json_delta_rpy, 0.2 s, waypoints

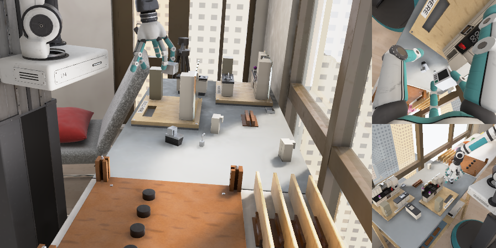R 363 206 217, 16 3 -99, 99 5 16, 80, tips 0 -48 147, 113 -37 129, 29 40 147, -28 38 146, -110 -36 132. Base. Camera 927 -974 518, -33 87 -37, 93 36 4

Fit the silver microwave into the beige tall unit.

{"arm": {"position": {"x": -8.4, "y": 25.8, "z": -20.5}, "rotation": {"roll": -1.1, "pitch": -1.2, "yaw": 11.0}, "grip": 0.41, "thumb": {"thumb_x": 0.0, "thumb_y": -0.5, "thumb_z": 0.2}, "index": {"index_x": -0.3, "index_y": 0.6, "index_z": 0.3}, "middle": {"middle_x": -9.0, "middle_y": -1.6, "middle_z": -1.0}, "ring": {"ring_x": 8.8, "ring_y": -0.8, "ring_z": -1.6}, "little": {"little_x": -3.1, "little_y": -0.6, "little_z": -3.1}}, "base": {"forward": 0.3, "left": 0.0, "turn_left": 0.0}}
